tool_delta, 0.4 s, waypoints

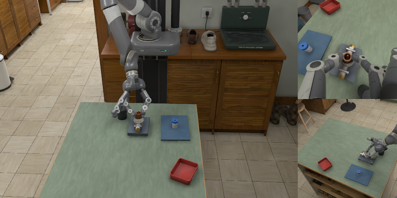R -70 900 1284, 16 71 -69, -98 1 -21, 20, tips 0 -23 176, 30 120 161, 0 21 177, -30 114 166. Camera 996, -1 54 84, 100 2 0

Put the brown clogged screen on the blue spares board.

R528499475500500500485t500510496i500487509m500486495r500494504
